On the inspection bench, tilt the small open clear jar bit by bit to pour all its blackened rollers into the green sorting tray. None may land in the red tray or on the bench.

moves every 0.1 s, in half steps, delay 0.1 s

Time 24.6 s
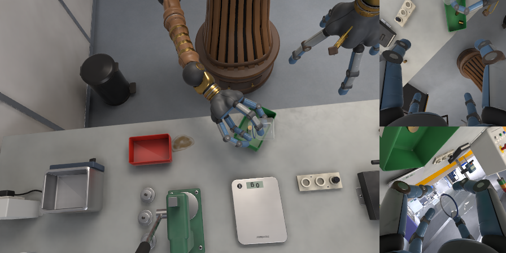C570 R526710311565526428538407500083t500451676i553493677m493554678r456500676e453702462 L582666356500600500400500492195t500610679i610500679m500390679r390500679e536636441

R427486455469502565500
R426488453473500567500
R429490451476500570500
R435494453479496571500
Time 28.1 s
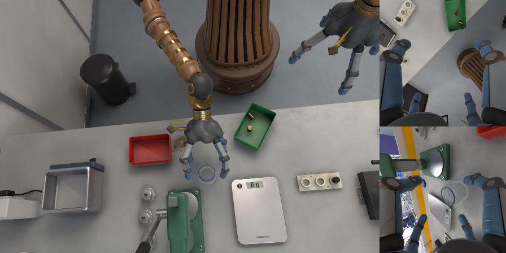C570 R490724294503564423569554547141t500420679i580500679m500580679r420500679e437676440 L582666356500600500400500492195t500610679i610500679m500390679r390500679e536636441

R500430556
R503438547
R502452534
R502466522
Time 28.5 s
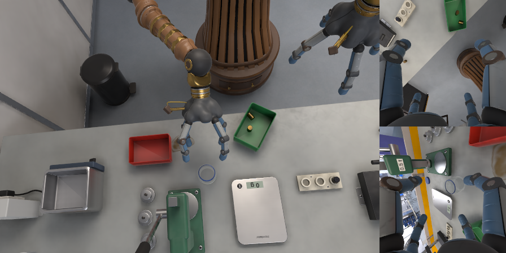C570 R489711304503564423570554547141t500420679i580500679m500580679r420500679e430676445 L582666356500600500400500492195t500610679i610500679m500390679r390500679e536636441

R502482511
R501494506
R502498503
hold
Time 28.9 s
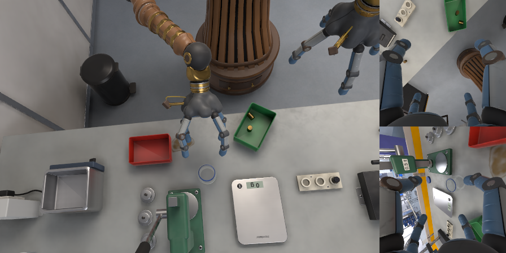C570 R489710305503564423569554548141t500420679i580500679m500580679r420500679e429676446 L582666356500600500400500492195t500610679i610500679m500390679r390500679e536636441

hold
hold
hold
hold
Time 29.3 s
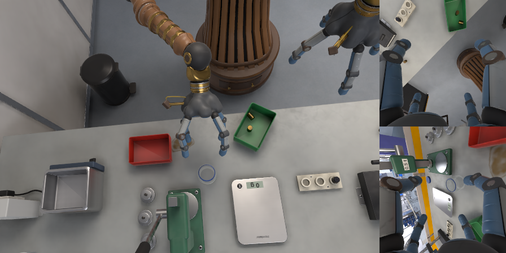C570 R489709305503564423569554548141t500420679i580500679m500580679r420500679e429676446 L582666356500600500400500492195t500610679i610500679m500390679r390500679e536636441

hold
hold
hold
hold
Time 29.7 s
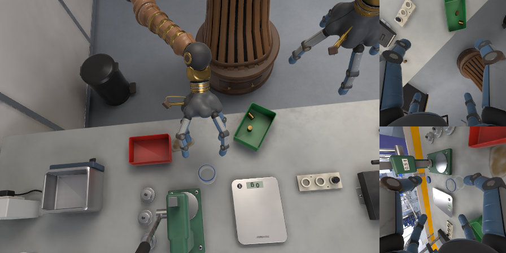C570 R489709305503564423569554548141t500420679i580500679m500580679r420500679e429676446 L582666356500600500400500492195t500610679i610500679m500390679r390500679e536636441

done
